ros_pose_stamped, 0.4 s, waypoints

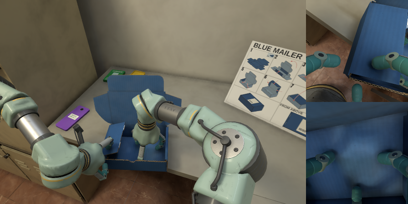R 523 -25 20, 3 11 -99, -42 -90 -11, 75, tips 0 -47 146, 38 22 145, -40 23 147. L 422 91 72, 62 14 -77, 74 -42 52, 54, tips 0 33 135, 31 -18 137, -31 -18 138. Base. Camera 136 -226 615, 71 29 -64, 34 -94 -5
right_pose: {position: {x: 0.5229, y: -0.0250, z: 0.0198}, orientation: {x: -0.974, y: 0.218, z: -0.001, w: 0.056}}
right_gripper: {position: 0.0749}
right_thumb: {thumb_x: 0.0000, thumb_y: -0.0467, thumb_z: 0.1462}
right_index: {index_x: 0.0380, index_y: 0.0220, index_z: 0.1453}
right_middle: {middle_x: -0.0398, middle_y: 0.0226, middle_z: 0.1466}
left_pose: {position: {x: 0.4221, y: 0.0913, z: 0.0723}, orientation: {x: 0.782, y: 0.523, z: 0.317, w: 0.121}}
left_gripper: {position: 0.0540}
left_thumb: {thumb_x: 0.0000, thumb_y: 0.0329, thumb_z: 0.1348}
left_index: {index_x: 0.0312, index_y: -0.0181, index_z: 0.1375}
left_middle: {middle_x: -0.0312, middle_y: -0.0180, middle_z: 0.1376}
base: {forward: 0.0000, left: 0.0000, turn_left: 0.000}

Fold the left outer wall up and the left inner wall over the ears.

right_pose: {position: {x: 0.5237, y: -0.0259, z: 0.0000}, orientation: {x: -0.974, y: 0.217, z: 0.021, w: 0.066}}
right_gripper: {position: 0.0921}
right_thumb: {thumb_x: 0.0000, thumb_y: -0.0460, thumb_z: 0.1460}
right_index: {index_x: 0.0618, index_y: 0.0281, index_z: 0.1481}
right_middle: {middle_x: -0.0421, middle_y: 0.0247, middle_z: 0.1474}
left_pose: {position: {x: 0.4375, y: 0.0901, z: 0.0579}, orientation: {x: 0.880, y: 0.454, z: 0.139, w: 0.031}}
left_gripper: {position: 0.0551}
left_thumb: {thumb_x: 0.0000, thumb_y: 0.0342, thumb_z: 0.1338}
left_index: {index_x: 0.0312, index_y: -0.0180, index_z: 0.1376}
left_middle: {middle_x: -0.0312, middle_y: -0.0179, middle_z: 0.1377}
base: {forward: 0.0000, left: 0.0001, turn_left: 0.000}
